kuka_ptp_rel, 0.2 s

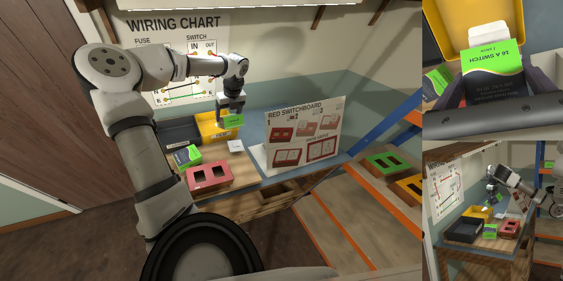R joints -33 124 101 98 61 75 -68, 746 -144 202, 8 2 -100, 17 -99 0, 87. Torso joints 659. Base. Camera 248 -9 600, 67 -8 -74, -12 -99 0

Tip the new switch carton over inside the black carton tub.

PTP_REL {A1 -3.62, A2 0.06, A3 -4.78, A4 10.69, A5 13.42, A6 -2.84, A7 -12.16}
GRIP(80.7)
